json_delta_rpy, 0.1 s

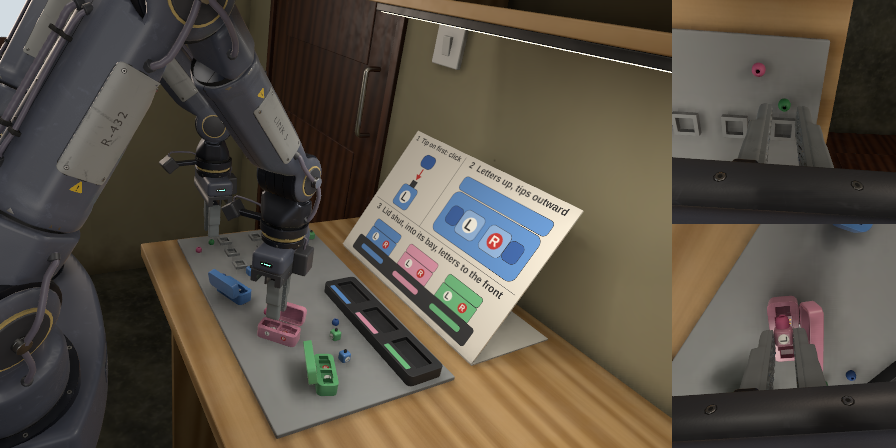R 421 -86 64, 0 0 -100, 73 69 0, 15. L 413 234 46, 0 0 -100, 3 100 0, 20. Base. Camera 131 -673 531, 49 76 -43, 87 -48 13

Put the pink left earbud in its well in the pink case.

{"right": {"position": {"x": -0.3, "y": 0.7, "z": -4.9}, "grip": 0.09}}
